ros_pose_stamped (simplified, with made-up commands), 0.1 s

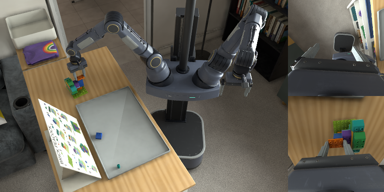R 110 -647 99, 0 0 -100, 61 -79 1, 47. L 387 219 310, 0 0 -100, 0 -100 0, 110. Base. Camera 1352 -136 1348, -66 -6 -75, -7 100 -1
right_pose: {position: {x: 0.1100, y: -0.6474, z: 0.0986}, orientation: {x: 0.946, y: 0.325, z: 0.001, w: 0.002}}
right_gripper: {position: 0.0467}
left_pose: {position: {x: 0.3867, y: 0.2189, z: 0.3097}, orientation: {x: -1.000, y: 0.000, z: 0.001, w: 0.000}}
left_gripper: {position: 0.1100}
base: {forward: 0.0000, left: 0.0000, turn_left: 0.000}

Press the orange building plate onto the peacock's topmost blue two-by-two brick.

right_pose: {position: {x: 0.1091, y: -0.6463, z: 0.0901}, orientation: {x: 0.946, y: 0.325, z: 0.001, w: 0.000}}
right_gripper: {position: 0.0371}
left_pose: {position: {x: 0.3868, y: 0.2190, z: 0.3096}, orientation: {x: -1.000, y: 0.000, z: 0.000, w: 0.000}}
